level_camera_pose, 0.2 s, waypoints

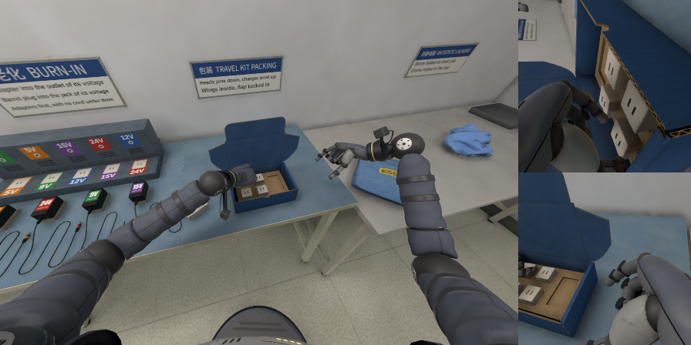R 231 419 436, -64 74 -18, -26 0 96, 50, tips 15 2 125, 15 92 126, 7 43 74, -10 41 66, -21 39 60. L -61 519 465, -17 71 69, -97 0 -24, 30, tips 16 -15 124, 16 -76 126, 6 -44 65, -10 -42 58, -22 -41 52. Head 1 46. Camera 588, 0 72 70, 100 0 0
R558605359436574482474500596050t500500500i500500500m500500500r500500500l500500500 L485630366483571569403500476030t500500500i500500500m500500500r500500500l500500500 E500500

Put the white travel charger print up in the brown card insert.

R558605359436575483474500596050r500500499l500499499 L485616366483571569403499477028t500498500i499500500m500501508r500501504l500501506 E499500
